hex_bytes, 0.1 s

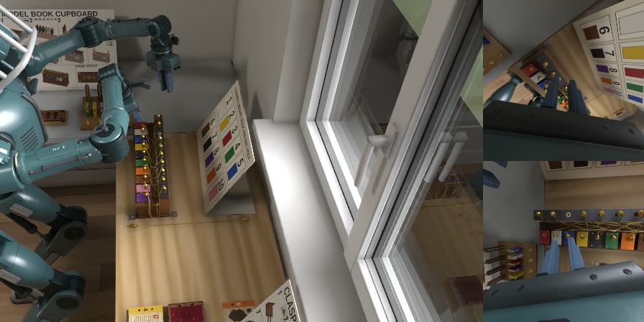R -239 1164 1389, 31 91 26, 39 13 -91, 17. L -155 1115 1483, 13 97 -19, 79 -21 -57, 17. Base. Camera 1349, 6 69 72, 100 -8 0

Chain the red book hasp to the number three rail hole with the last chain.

800800800800800800D83800800800800800800D838017CD7E3
